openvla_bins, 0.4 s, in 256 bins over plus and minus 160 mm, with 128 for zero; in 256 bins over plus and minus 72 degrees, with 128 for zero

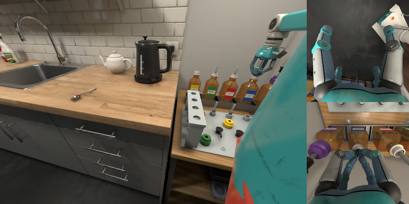R 551 -154 582, 1 84 55, -52 -46 72, 9, tips 0 -11 123, 10 0 123, 0 12 123, -12 0 123. L -530 118 45, 0 84 54, 68 -40 61, 126, tips 0 73 123, 73 0 123, 0 -73 123, -73 0 123. Base. Head -47 33. Camera 414, 0 -84 -54

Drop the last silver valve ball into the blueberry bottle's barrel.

128 128 128 128 128 128 33 128 121 130 137 128 131 128 138 131 118 128 131 128 128 128 128 128 128 255 128 128 128 128 128 128 128 128 128 128 128 128 128 128 128 128 128
